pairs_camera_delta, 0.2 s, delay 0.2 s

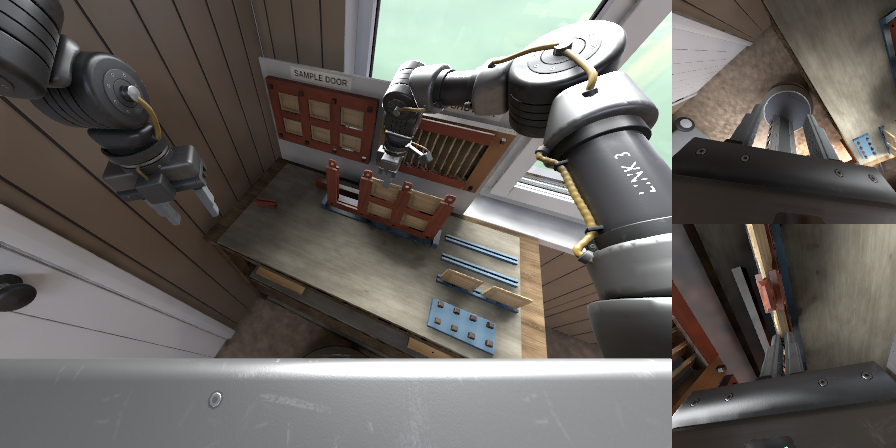R 159 -129 699, 0 58 81, -42 74 -53, 5. L -260 -20 410, 0 58 82, 96 -24 16, 56. Base. Head 0 54. Camera 709, 0 -58 -81

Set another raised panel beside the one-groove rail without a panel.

R: position x=+0 y=-1 z=-2 rotation rx=+0.0 ry=-0.1 rz=-0.2 grip=+18 | L: position x=+0 y=+0 z=+0 | head pan=+0.1 tilt=+0.0
